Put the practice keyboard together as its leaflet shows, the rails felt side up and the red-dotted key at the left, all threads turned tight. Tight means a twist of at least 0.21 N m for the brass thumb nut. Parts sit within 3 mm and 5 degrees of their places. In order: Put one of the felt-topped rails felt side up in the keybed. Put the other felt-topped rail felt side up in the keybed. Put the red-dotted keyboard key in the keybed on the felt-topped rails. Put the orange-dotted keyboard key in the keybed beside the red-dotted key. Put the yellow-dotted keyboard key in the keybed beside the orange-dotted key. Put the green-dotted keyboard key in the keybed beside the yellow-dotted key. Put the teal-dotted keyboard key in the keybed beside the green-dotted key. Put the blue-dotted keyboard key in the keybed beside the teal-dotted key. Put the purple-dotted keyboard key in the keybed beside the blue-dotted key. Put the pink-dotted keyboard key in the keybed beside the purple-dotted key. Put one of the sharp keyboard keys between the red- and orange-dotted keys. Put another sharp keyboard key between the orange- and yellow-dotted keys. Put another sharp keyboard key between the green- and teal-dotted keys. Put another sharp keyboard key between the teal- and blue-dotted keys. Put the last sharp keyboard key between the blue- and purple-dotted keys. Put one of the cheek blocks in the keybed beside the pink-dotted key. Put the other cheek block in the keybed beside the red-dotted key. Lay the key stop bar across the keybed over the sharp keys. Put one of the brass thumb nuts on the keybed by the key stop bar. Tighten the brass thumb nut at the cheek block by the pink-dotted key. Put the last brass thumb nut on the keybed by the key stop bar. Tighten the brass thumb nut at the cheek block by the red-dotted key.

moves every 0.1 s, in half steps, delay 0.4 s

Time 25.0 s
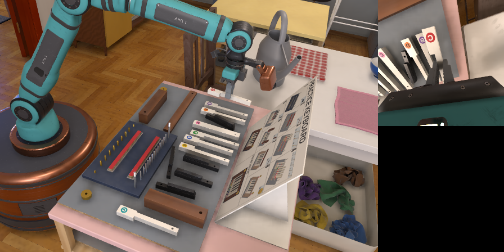C540 R547663496500600500544500590011

R352490396498494500500
R350498396
R350508396498494502500
R352516398
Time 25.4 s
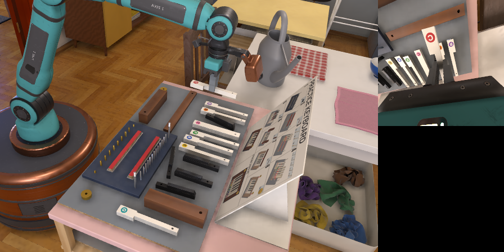C540 R527653482500600501542499591011

R363522404500494502500
R377524414
R402520431498496500500
R425518447
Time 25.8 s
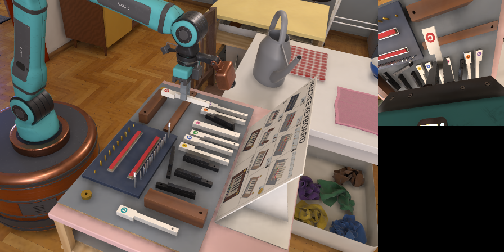C540 R499653462500600500539500592011

R452526467498498500500
R475538484
R491542493
R496536501
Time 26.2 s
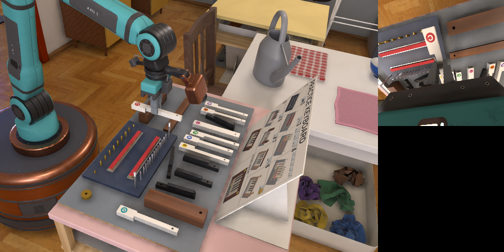C540 R481657450500600500537500593011

R498524500
R498514502
hold
hold
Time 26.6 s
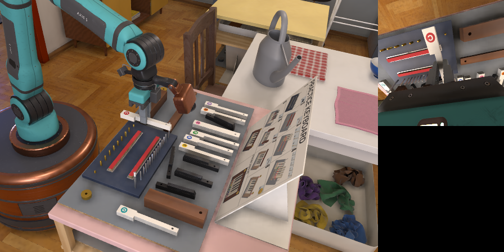C540 R478663447500600500536500593011

hold
hold
hold
hold
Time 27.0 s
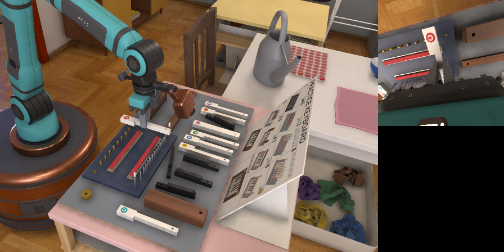C540 R478666448500600500536500593011

R500498502
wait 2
R498498502
R498500502
R500502502
R500506502
R500510502
R498510502
R498510500
R498510500
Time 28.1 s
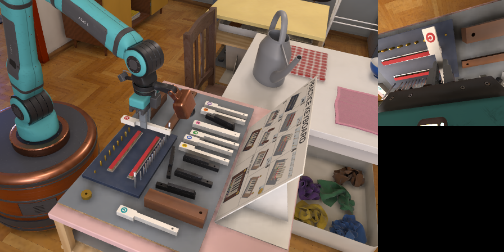C540 R478666448500600500536500593011

R498512500
R498512502
R498510502
R500510502
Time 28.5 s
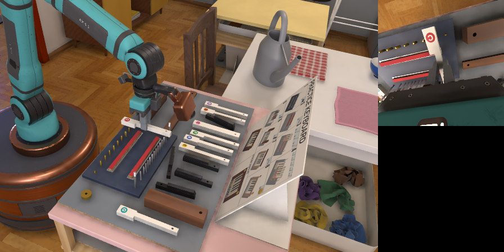C540 R478669448500600500536500593011

R500510500
R498510500
R498508500
R498504502
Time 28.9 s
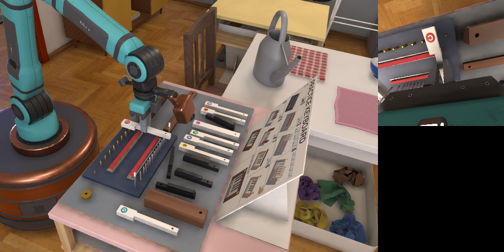C540 R478671448500600500536500593011

hold
hold
hold
hold
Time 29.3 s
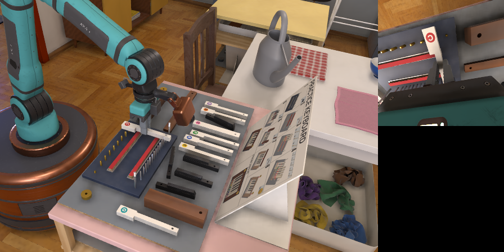C540 R478673448500600500536500593011

R498498500500500500510
R498498500500500500509
hold
hold
R500496502
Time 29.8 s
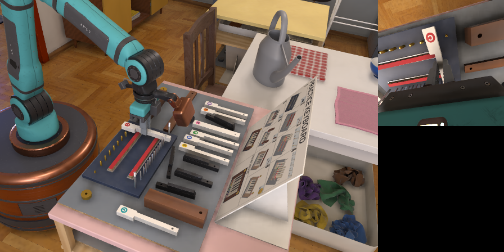C540 R478673448500600500536500593017

hold
R498492502
R498484502
R498470502
R503456504
R513452508
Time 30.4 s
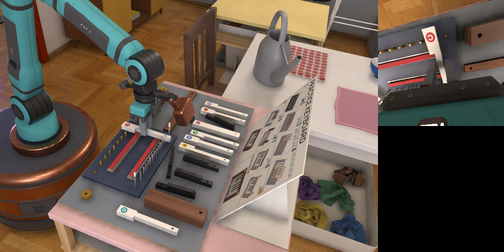C540 R479673448500600500536500593020

R536458521
R567468536
R602472553
R628474567
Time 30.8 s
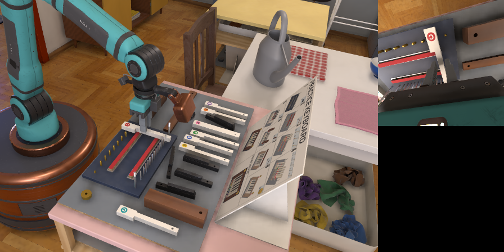C540 R479667448500600500536500593020

R646478578
R653484583
R658496586
R657506584
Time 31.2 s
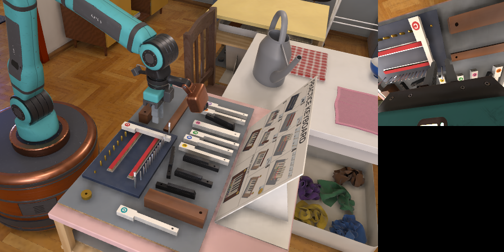C540 R493662455500600500536500593020

R653516583
R640522575
R617522562
R586522545
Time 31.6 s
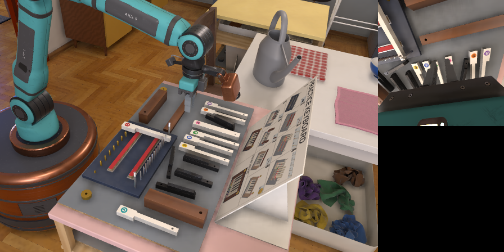C540 R523661471499600500536501593020

R551526528
R524526512
R507522505
R500514500
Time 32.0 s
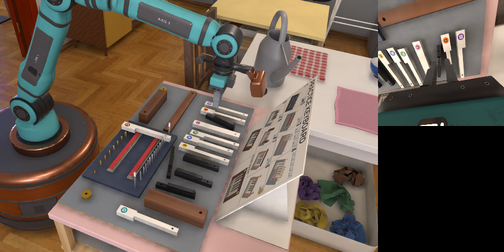C540 R541665480499600500536501593020

hold
hold
hold
hold
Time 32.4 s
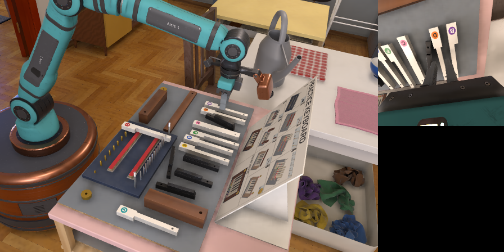C540 R544669482500600500536500593020

hold
hold
R498496498
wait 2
R498510498
R498524498
R498540498
R498546500
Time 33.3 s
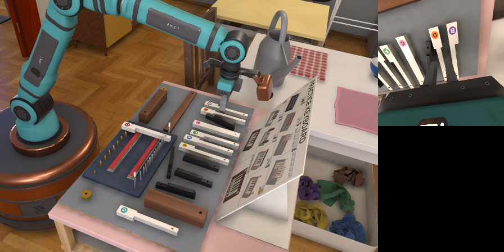C540 R544669482500600500536500593020

R498540500
R496530501
R498516500
hold
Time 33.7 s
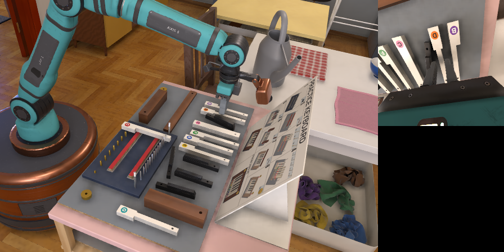C540 R544675481500600500536500593020

hold
hold
hold
R496496499500500500480
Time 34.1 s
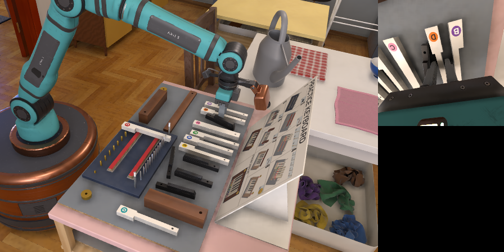C540 R544679482500600500536500593020

hold
hold
R498498500
R498490500
R498476500
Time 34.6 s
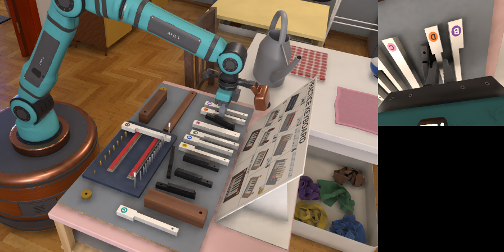C540 R544679481500600500536500593011

R496448499
R493416497
R475392486
R451380469
R413394449
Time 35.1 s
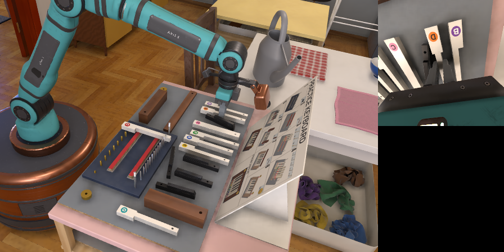C540 R544677482500600500536500593011

R381422428
R357452416
R348472409
R343484408
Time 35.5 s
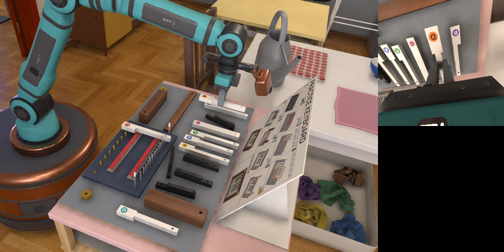C540 R537659478500600500536500593011

R343496408
R343508408
R343518408
R355532416
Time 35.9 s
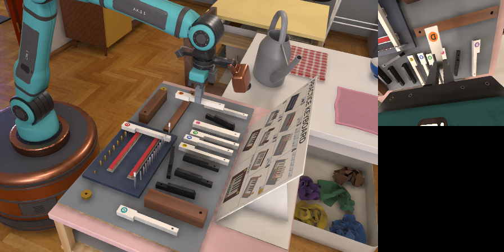C540 R510653461500600500536500593011

R375550427
R408558446
R444554466
R471536484
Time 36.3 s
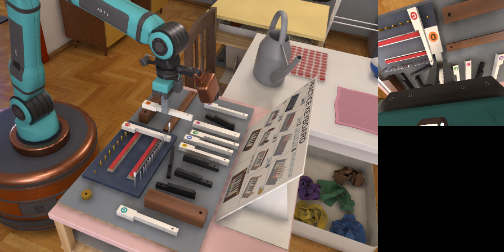C540 R488655448501600501536499593011

R489520496
R496510501
hold
hold
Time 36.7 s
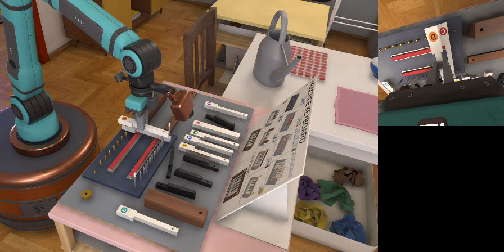C540 R476665441500600500536500593011

hold
hold
hold
hold
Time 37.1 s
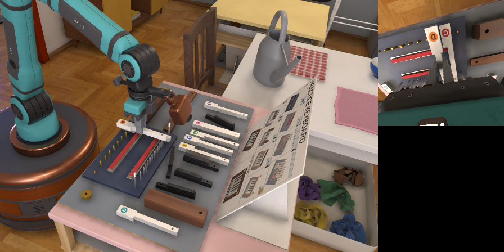C540 R476666441500600500536500593011

R499498504
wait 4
R500498500
R500500500
R500502500
R500506500
R498508500
R498510500
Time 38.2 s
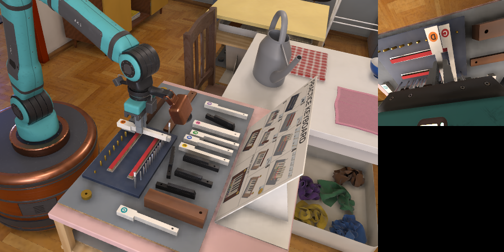C540 R476666441500600500536500593011

R498510500
R498510502
R498510502
R498510502
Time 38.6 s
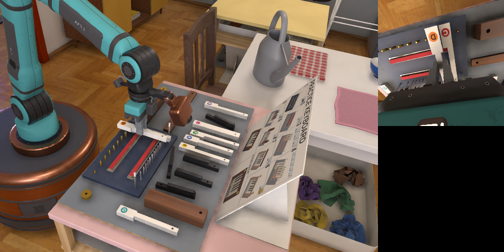C540 R476668441500600500536500593011

R500512502
R500512502
R500512502
R498510502
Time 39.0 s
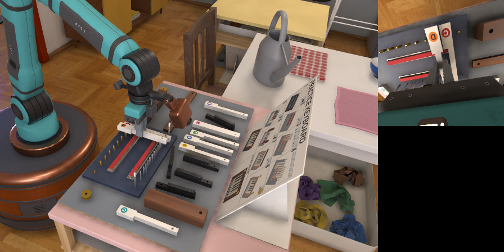C540 R476670441500600500536500593011

R498508502
hold
hold
hold
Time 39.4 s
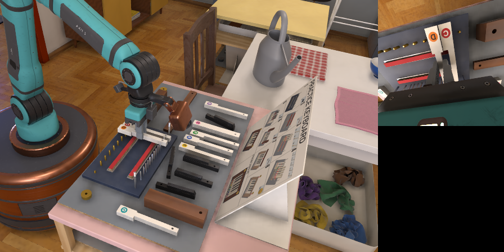C540 R476672441500600500536500593011

R498498500500500500510
hold
hold
R500496502
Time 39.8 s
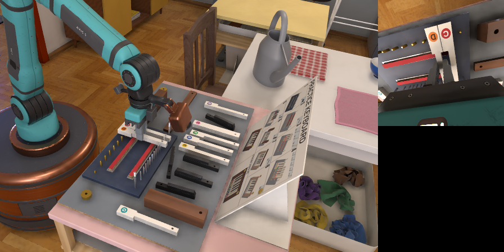C540 R476673441500600500536500593011

hold
hold
R498494500
R498486500
R498476500
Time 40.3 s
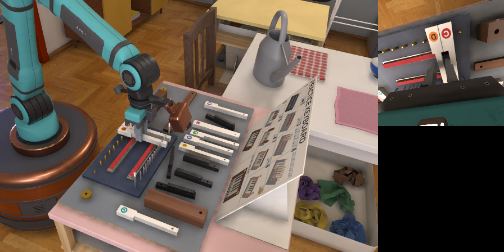C540 R476673441500600500536500593021

R502462502
R512452500
R538454494
R571464489
R614476480
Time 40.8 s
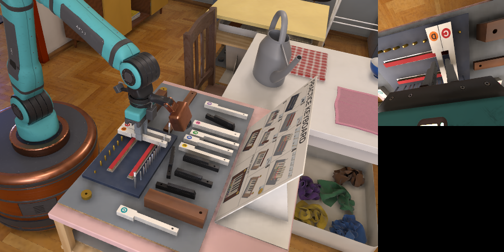C540 R476670441500600500536500593021

R646484475
R665492470
R667504469
R648514474
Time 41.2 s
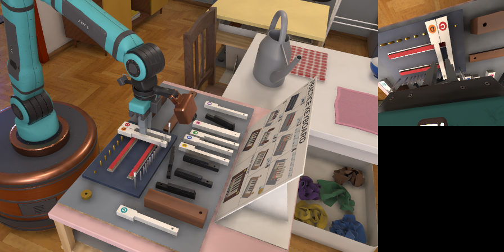C540 R483664440500600500536500593021

R620520479
R577524488
R541526493
R516524497
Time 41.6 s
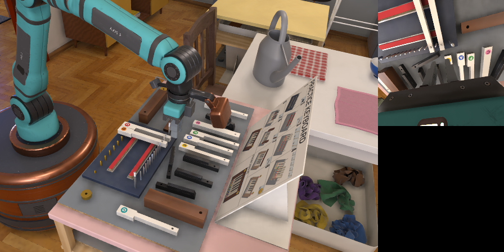C540 R513664434499600500536500593021

R504516499
hold
hold
hold
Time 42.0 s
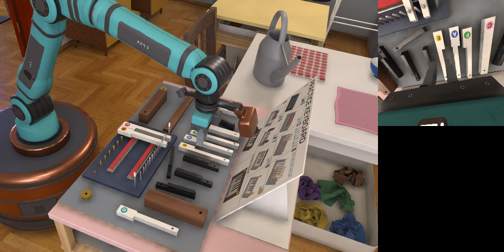C540 R523667432499600500536500593021

hold
R500512500
R500526500
R500542500
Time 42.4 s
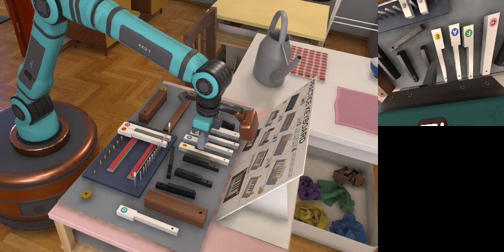C540 R523669432500600500536500593021

R498546502
R498540502
R498530502
R498516500
hold
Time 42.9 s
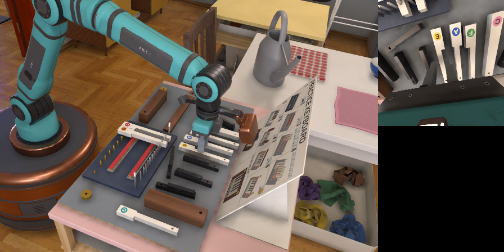C540 R524674432500600500536500593021

hold
hold
R498498502500500500479
hold
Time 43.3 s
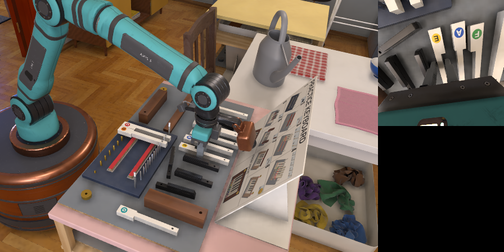C540 R523679432500600500536500593021

hold
hold
R498494502
R498482500
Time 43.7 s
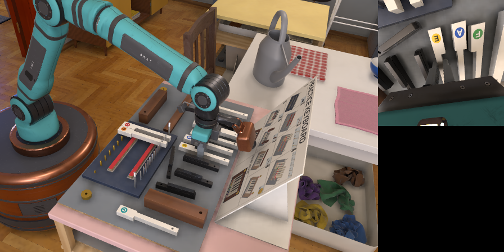C540 R523679432500600500536500593012

R494464501
R478432501
R456406503
R422398506
R390412507
R358442509
